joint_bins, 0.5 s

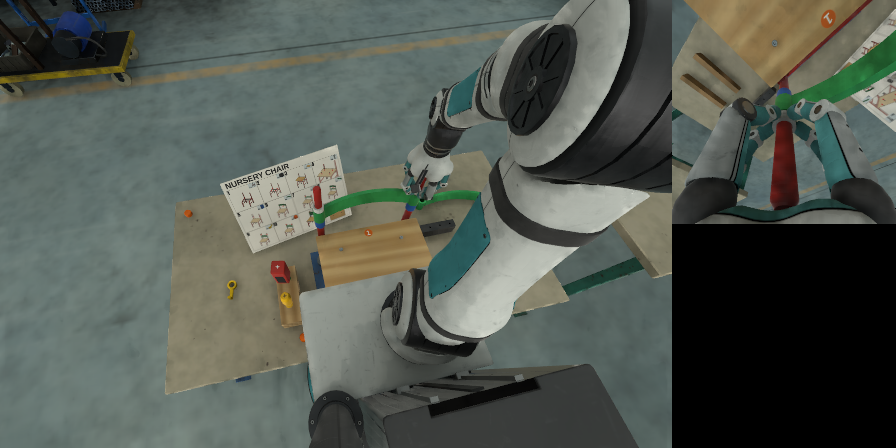R joints 22 2 135 0 43 -16, 390 -135 405, 0 0 -100, 99 -11 0, 23, tips 0 -19 146, 19 -6 146, 11 16 146, -11 16 146, -18 -6 146. Torso joints 806. Base. Head -12 62. Camera 4 173 1033, 46 -10 -88, -21 -98 0

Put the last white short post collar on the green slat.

128 128 128 128 128 128 45 128 118 132 140 123 133 135 137 134 120 139 134 116 124 133 128 128 128 128 128 128
